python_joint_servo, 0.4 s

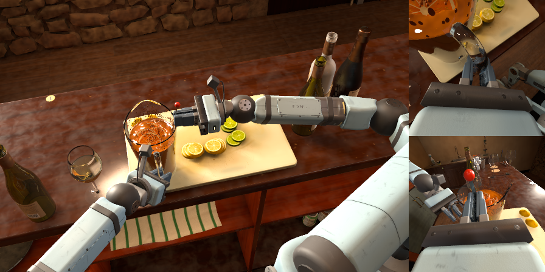R joints 79 1 -82 82 -37 10 -66, 559 284 1238, 3 100 3, 100 -3 4, 4. L joints 41 93 -52 134 86 -26 -2, 462 354 1124, 60 -56 -57, -69 -72 -2, 16. Torso joints 356. Camera -114 349 1984, 62 -12 -77, -22 -97 -3
right.servo_j([1.377, 0.024, -1.431, 1.434, -0.652, 0.171, -1.156])
right.gripper.move(0.004)
left.servo_j([0.722, 1.619, -0.899, 2.342, 1.495, -0.457, -0.043])
left.gripper.move(0.016)
torso.move(0.356)

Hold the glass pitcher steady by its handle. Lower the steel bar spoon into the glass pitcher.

right.servo_j([1.390, 0.021, -1.465, 1.422, -0.650, 0.180, -1.142])
right.gripper.move(0.000)
left.servo_j([0.724, 1.617, -0.897, 2.336, 1.527, -0.462, -0.062])
left.gripper.move(0.000)
torso.move(0.355)
